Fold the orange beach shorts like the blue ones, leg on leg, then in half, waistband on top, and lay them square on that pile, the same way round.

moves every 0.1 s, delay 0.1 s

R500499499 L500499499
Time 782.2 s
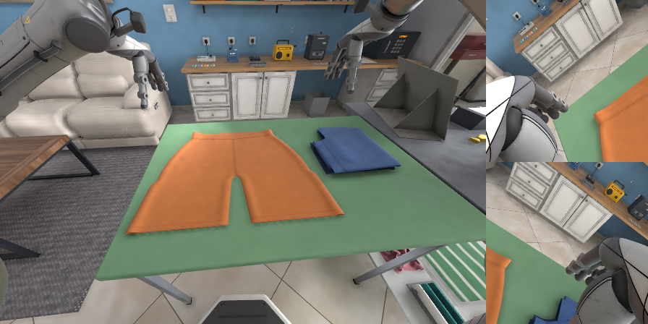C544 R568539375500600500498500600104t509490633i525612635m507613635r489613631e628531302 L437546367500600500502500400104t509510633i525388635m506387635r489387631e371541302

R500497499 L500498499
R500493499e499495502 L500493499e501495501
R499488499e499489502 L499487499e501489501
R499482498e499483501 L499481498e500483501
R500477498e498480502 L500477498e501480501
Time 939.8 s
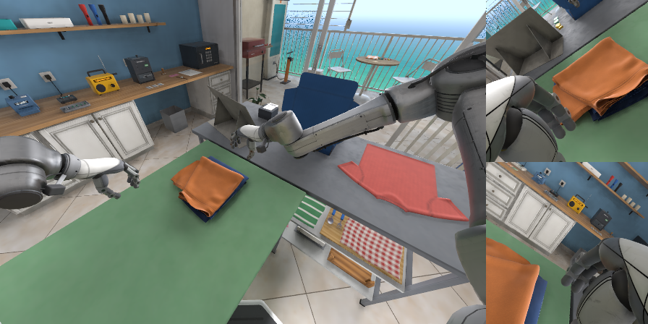C544 R498605376481596518429473565062t512512634i525590636m506590635r489591631e600524322 L405608330500600500446500416038t514477634i525422635m506423635r488422631e349525238

R487500499t499493500i500507500m500507500r500507500
R481501499499499499500t498490500i500510500m500510500r500510500
R479503499499499498500t498489500i500511500m500511500r500511500
R478504499499499498500t498489500i500511500m500511500r500510500
R477504499499499498500t498489500i500510500m500511500r500510500
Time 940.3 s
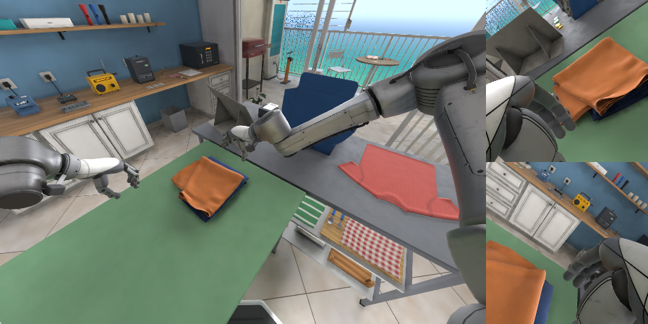C544 R490607376483597516428477565085t510500634i525602636m507602635r488603631e592522325 L405608330500600500446500416038t514477634i525422635m506423635r488422631e349525238

R475505499498499498500t499491499i500508499m500509500r500509500e467497509
R473506500498499498500e465496508
R473508499498499498500e465500508
R473510499499499498500e466502507
R473511499499499498500
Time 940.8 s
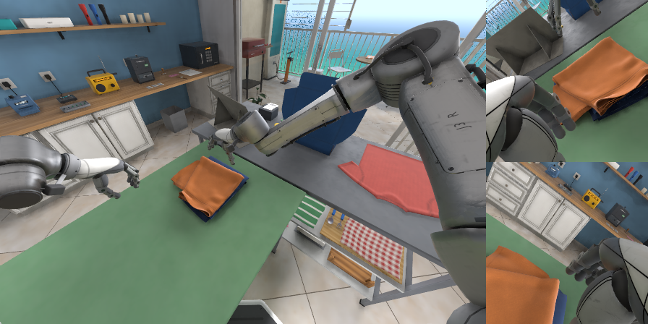C544 R476611376487598511426483564104t509490633i525612635m507612635r488613631e575521329 L405608330500600500446500416038t514477634i525422635m506423635r488422631e350525238

R474512500498499498500
R475514500498499498500
R475514500499499498500
R476515499499499498500
R477516499498499498500
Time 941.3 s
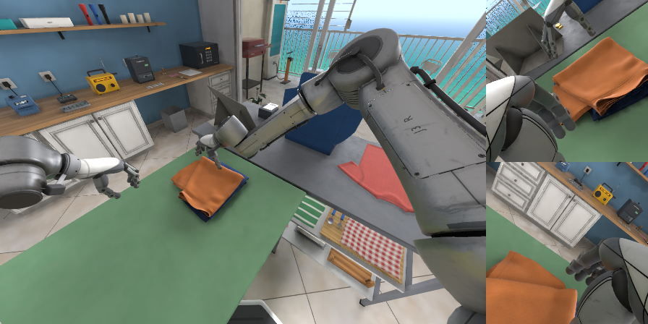C544 R461619376491599508423488563104t509490633i525612635m507612635r488613631e557523331 L405608330500600500446500416038t514477634i525422635m506423635r488422631e350524238

R479516500498499497500
R480516500498499497500
R482516500499499498500
R483516500499499498500
R486517500499499498500
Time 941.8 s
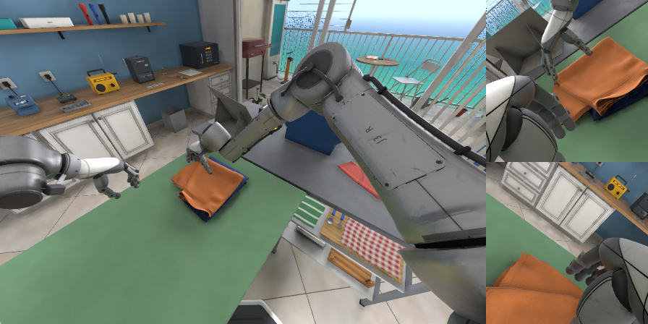C544 R450628376496600503422495562104t509490633i525612635m507612635r488613631e540527331 L405608330500600500446500416038t514477634i525422635m506423635r488422631e350524238

R487518500499499499500
R488519499499500499500
R490519499500500499500
R492518500500499499500
R493517500500499499500
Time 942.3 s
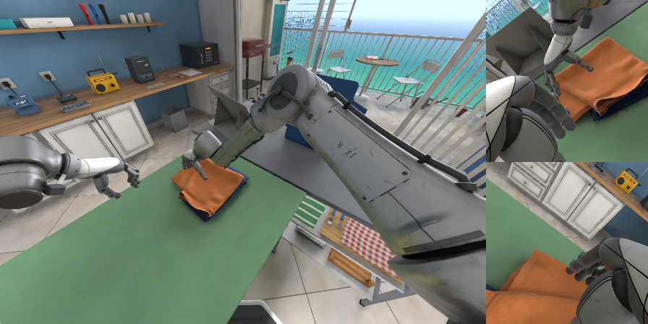C544 R444639377499600500421499561104t509490633i525612635m507612635r488613631e528534329 L405608330500600500446500416038t514477634i525422635m506423635r488422631e350524238

R495515500500500499500
R496512499500500499500
R498507499
hold
hold
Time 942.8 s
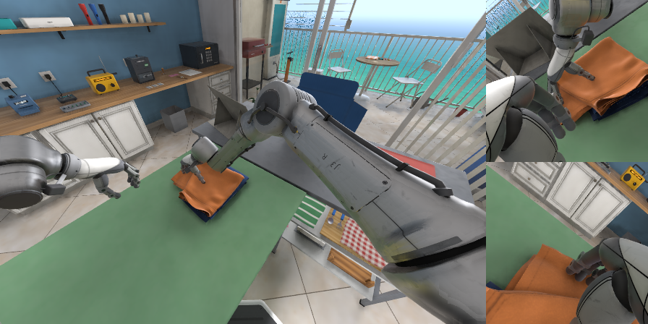C544 R441646377501600500420501561104t509490633i525612635m507612635r488613631e522540327 L405608330500600500446500416038t514477634i525422635m506423635r488422631e350524238

hold
hold
hold
R502499498
hold
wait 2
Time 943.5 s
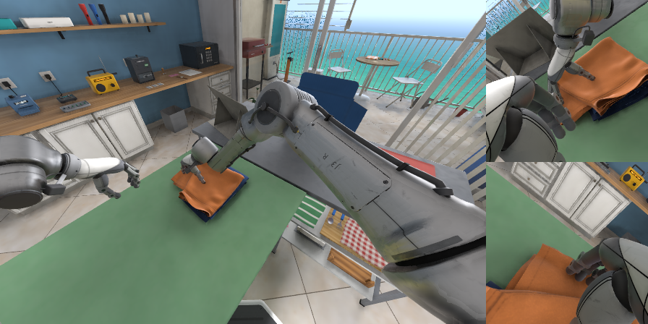C544 R441645377501600500420501561104t509490633i525612635m507612635r488613631e522540327 L405608330500600500446500416038t514477634i525422635m506423635r488422631e350524238

R502500498
R502502498
R501504499
R501504499
R501503499
R501502499
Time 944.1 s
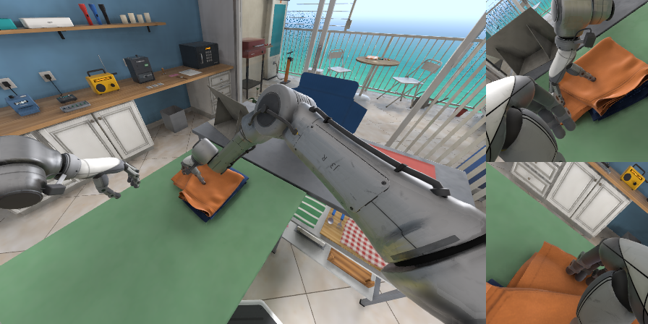C544 R441647377501600500420501561104t509490633i525612635m507612635r488613631e522542328 L405608330500600500446500416038t514477634i525422635m506423635r488422631e350524238

R502502498
R502502499
L501499499
R501501499
Rt500501500
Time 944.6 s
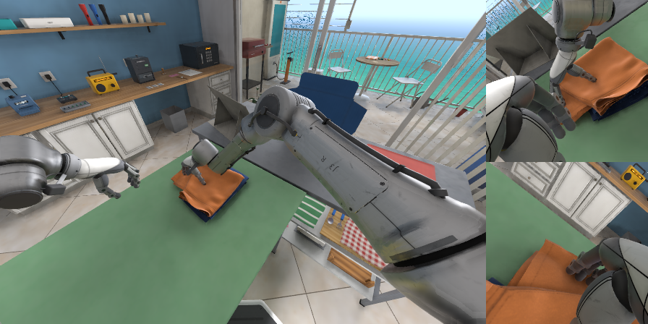C544 R441648377501600500421501561104t509489633i525612635m507613635r488613631e522543328 L405608330500600500446500416038t514477634i525422635m506423635r488422631e350525238

hold
hold
R502501499
R503501500m500501500
R503501501t500502500
R504501502
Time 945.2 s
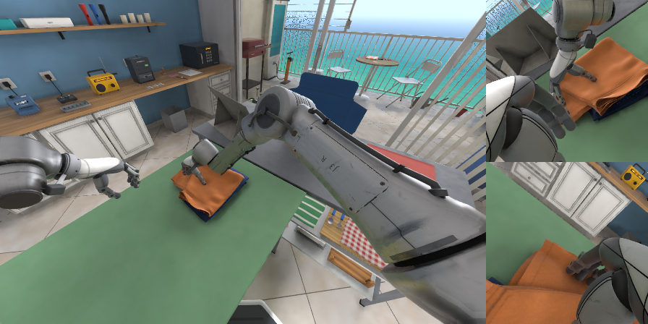C544 R442648377501600500420501561104t509489633i525612635m507613635r488613631e522543328 L405608330500600500446500416038t514477634i525422635m506423635r488422631e350525238

R504501503t500502500
R504501503t500503501
R504501502t501504501m499499501
R504501502
R504501502
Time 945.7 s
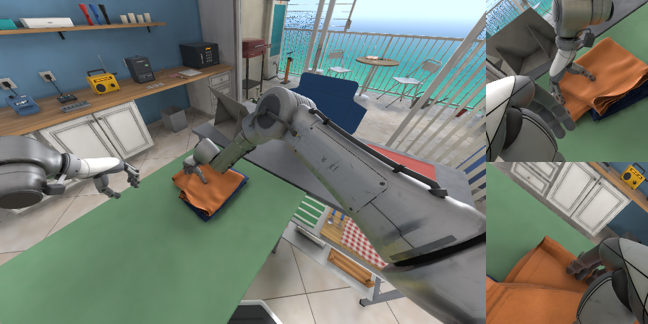C544 R443648379501600500420501561104t509491633i525612635m507614635r488613631e523543328 L405608330500600500446500416038t514477634i525422635m506423635r488422631e350525238

hold
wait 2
R501501499
R500501497m498498499
R500501496
R499501495
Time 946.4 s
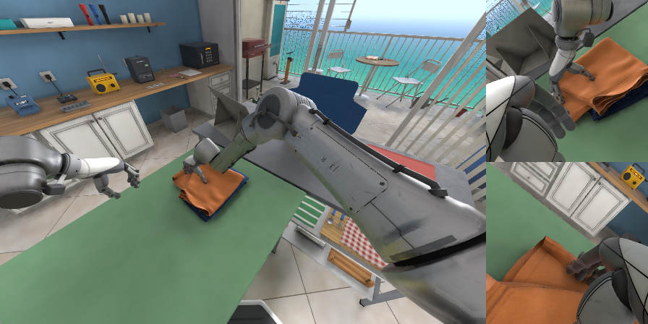C544 R442648379501600500420501561104t509492633i525612635m506613636r488613631e523543328 L405608330500600500446500416038t514477634i525422635m506423635r488422631e350525238

R498501495
R498501495
R498501495m501500501
R498501494m501500501
Ri501500500
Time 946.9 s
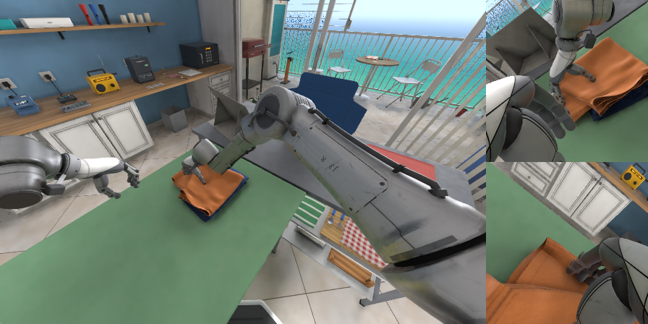C544 R442648377501600500420501561104t509492633i525612635m505612635r488613631e522543328 L405608330500600500446500416038t514477634i525422635m506423635r488422631e350524238

hold
Rm501500500
hold
Rm502500501
R499501497
R498501497m502500500
R497501497
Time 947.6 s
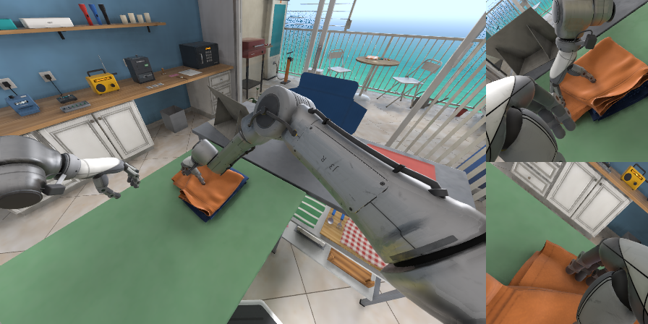C544 R441648377501600500420501561104t509492633i525612635m507613636r488613631e521543327 L405608330500600500446500416038t514477634i525422635m506423635r488422631e350524238

R497501497
R497501497i499500500
R498500497
R499496498
R499491498m500501500
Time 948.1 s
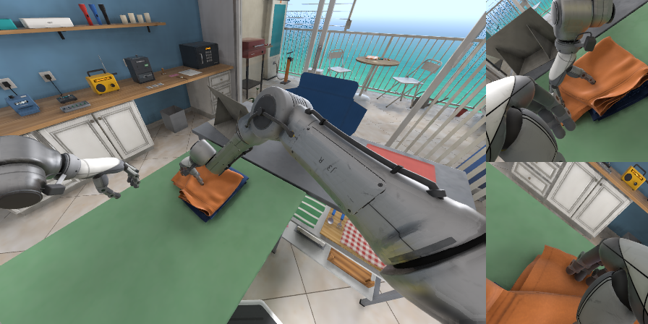C544 R439648376501600500420501561104t509492633i524612635m507612635r488613631e520543327 L405608330500600500446500416038t514477634i525422635m506423635r488422631e350524238

R501486499
R504482499t500500501m499500500
R506480500t500497500
R507480501t499497500
R506486501
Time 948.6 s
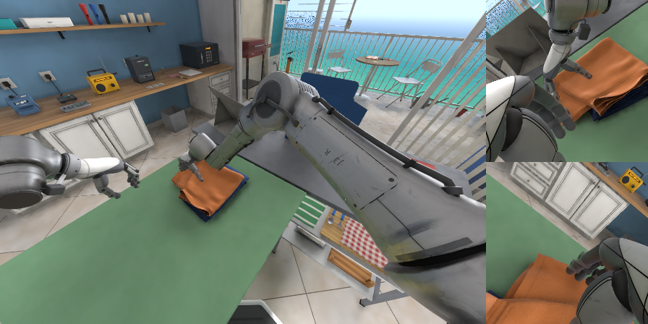C544 R440640376500600500420500561104t509492633i524612635m507613635r488613631e521536326 L405608330500600500446500416038t514477634i525422635m506423635r488422631e350524238

R504494500t500499500
R502498499t500499500
hold
Rt500501501i500498501r500498500
R503498499500502500500t501505501i500494501m500496500r500495500
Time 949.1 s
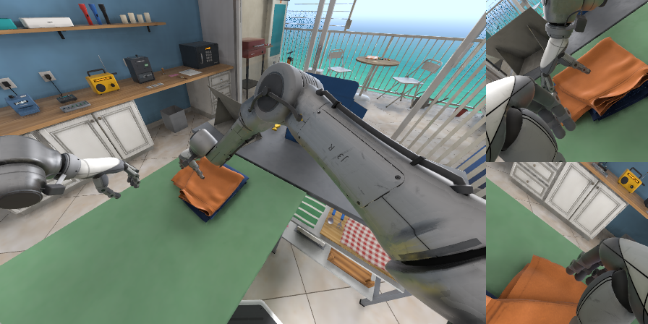C544 R441637377501600500420501561104t509490633i524612635m507613635r488613631e522532326 L405608330500600500446500416038t514477634i525422635m506423635r488422631e350524238

R506496501500506500500t501509501i500490501m500492500r500492500
R508494503500508500500t502510501i500489500m500490500r500490500
R509493503500509500500i501490499m500489500r500489500
R510493504500511500500i501491500m500489500r500489500
R511493505500512500500t501503498i500491500m500489500r500489500e504496500
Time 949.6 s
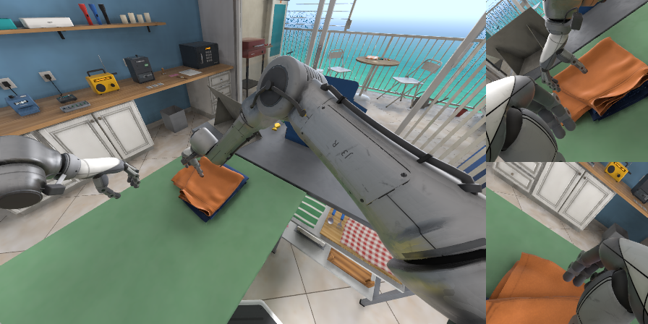C544 R444635379500600499429501570081t510502635i525597635m507600635r488599631e523530326 L405608330500600500446500416038t514477634i525422635m506423635r488422631e350524238

R512493505500513500500t501506499i500490500m500489500r500490500e508500503
R512494504500514500500t501509500i500489500m500489500r500489500e508501503
R513493506501515500500t502510500i500494500m500489500r500494500e507502503
R513494505501515500500t502511500i500495500m500495500r500495500e507503503
R513495506500516500500t502511500i500496500m500496500r500496500e508507504
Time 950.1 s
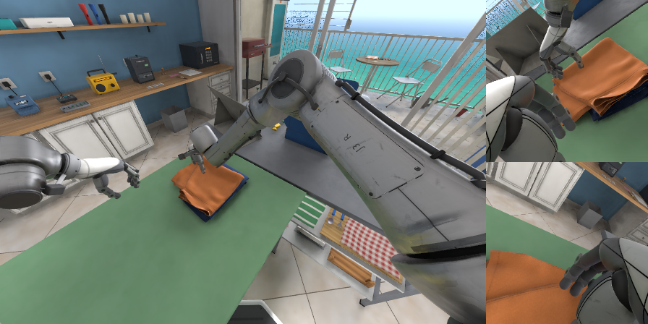C544 R450632382500600500449500586055t512512634i525584636m507583635r489585631e528529328 L405607330500600500446500416038t514477634i525422635m506423635r488422631e350524238

R513496506500516500500t500505500i500495500e508511505
R514497506500517500500t500499500i500499500m500499500r500500501e507512505
R514498506500517500500t500500501m500499500r500499500e506512504
R514498506500517499500t500503500i500499500m500499500e502510502
R514500506499517499500t501515498i499492499m500496499e497507500
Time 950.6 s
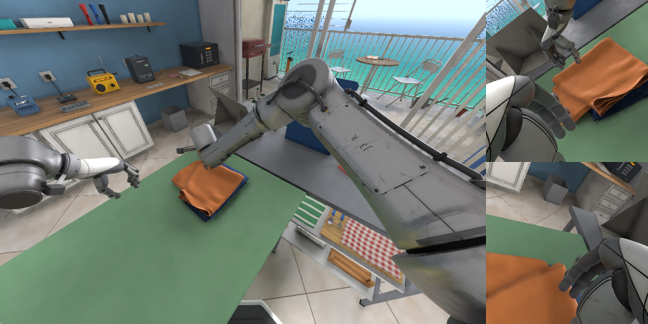C544 R457631386499600499478500598046t513518634i525580636m507580635r489582631e534533330 L405608330500600500446500416038t514477634i525422635m506423635r488422631e350524238

R513500506499517500500t500502500i500500499m499500500
R513501505499517500500t500499500i500502500m500501500
R514502505499517500500
R514503505499517500500
R513504504499517499500
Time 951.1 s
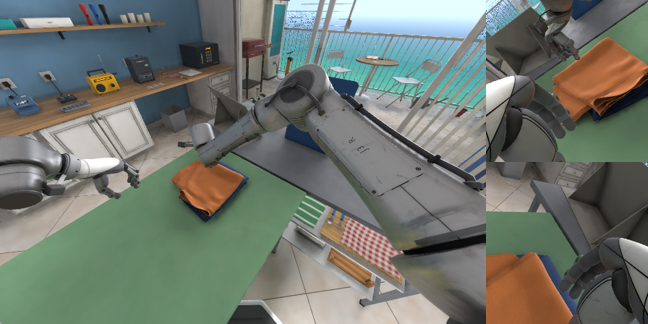C544 R464632390498600497513503599042t514522634i525580635m507580635r489581631e533536330 L405608330500600500446500416038t514477634i525422635m506423635r488422631e350524238

R512504505499516499500e490508497
R511504504499515500500e488508498
R510504504500514500500
R509505505500514500500
R508507504499513500500
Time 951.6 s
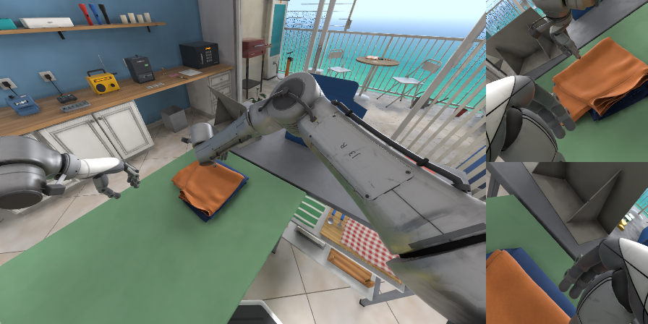C544 R469635393497600496538505593042t514522634i525580635m507580635r489581631e530538330 L405608330500600500446500416038t514477634i525422635m506423635r488422631e350524238

R507508504499512500500
R506509504499511500500
R505513503499509500500
R505518502499508500500
R504513501500505500500
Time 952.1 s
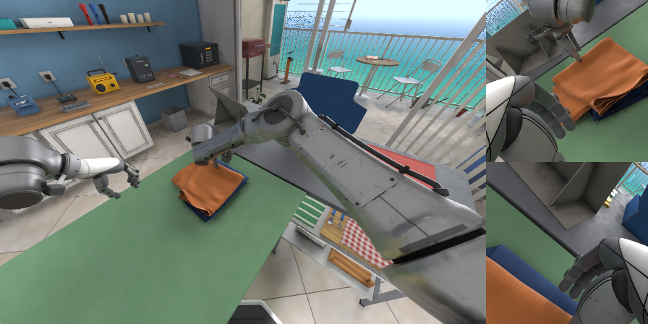C544 R472641395496600494556507583042t514522634i525580635m507580635r489581631e526546329 L405608330500600500446500416038t514477634i525422635m506423635r488422631e350524238

R502506499
hold
hold
R501501499
R501504499
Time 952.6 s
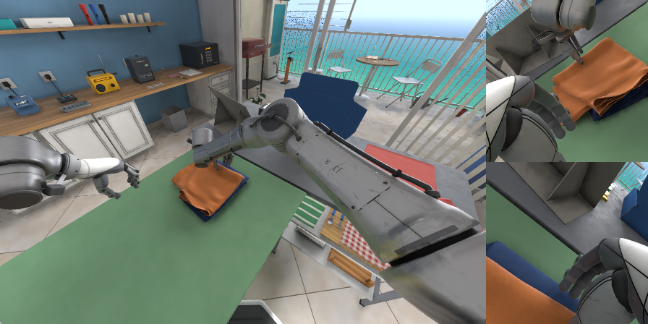C544 R472644396496600494558507581042t514522634i525580635m507580635r489581631e525550329 L405608330500600500446500416038t514477634i525422635m506423635r488422631e350524238

R501506498
R501506498
R500505499
R500505499
R501504498
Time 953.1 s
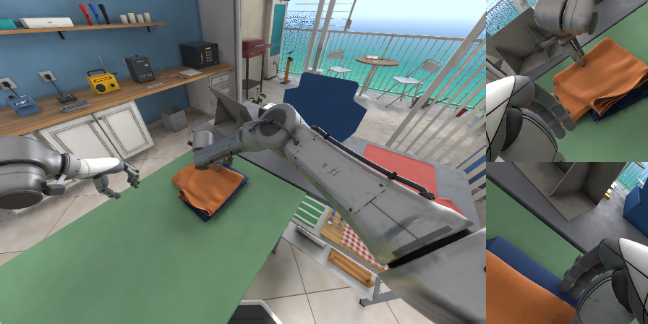C544 R472647396496600494558507581042t514522634i525580635m507580635r489581631e524553328 L405608330500600500446500416038t514477634i525422635m506423635r488422631e350524238

R501503498t500499500
hold
hold
hold
R501502498499501501500t500502501i500496500m500497500r500497500
R500502497498501502500t501504501i500495500m500495500r500495500
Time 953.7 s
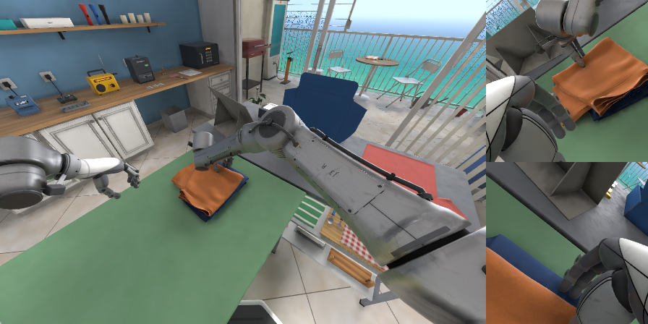C544 R472648396496600494558507581042t514522634i525580635m507580635r489581631e524554329 L405608330500600500446500416038t514477634i525422635m506423635r488422631e350525238

R499502496498500502500i500495500m500495500
R499502496498500501500t501504500i500495500m500495500r500495500
R499502496498500501500t501505500i500495500m500495500r500496500
R499502496498500501500i500495500m500495500r500496500
R499502496499500501500t501504500i500495500m500495500r500496500e497502498
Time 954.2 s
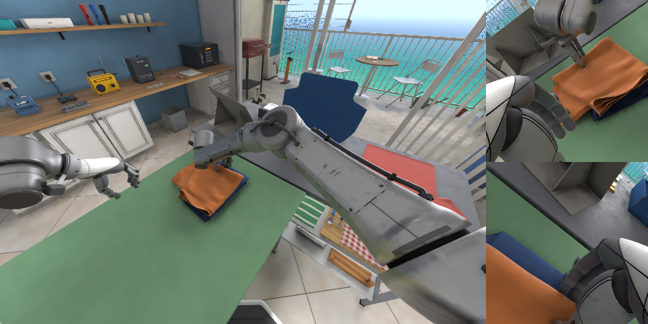C544 R471648394492599489558513580027t515529634i525571636m507572635r489573631e525555329 L405608330500600500446500416038t514477634i525422635m506423635r488422631e350525238

R499502496499500501500t501504500i500495500m500495500r500496500e495501498
R498502496498500501500i500494500m500495500r500496500
R498502496498500501500t501504500i500494500m500495500r500495500
R498502495499500501500t501504500i500494500m500494500r500495500
R498501495499500501500t501504500i500493499m500494499r500495500
